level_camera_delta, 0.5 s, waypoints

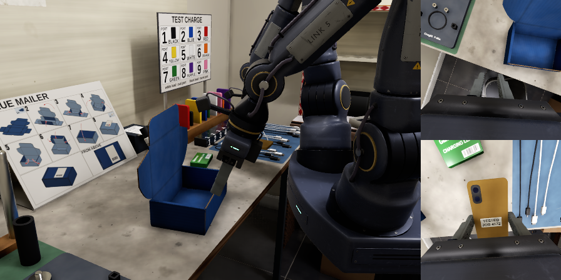R 136 376 1098, 0 100 0, 48 0 88, 72. L 21 307 620, -33 94 7, 22 0 98, 28. Base. Camera 469, 0 33 95, 100 -1 0

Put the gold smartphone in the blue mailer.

R460473443500440500490 L500500500500500500500 B500500500
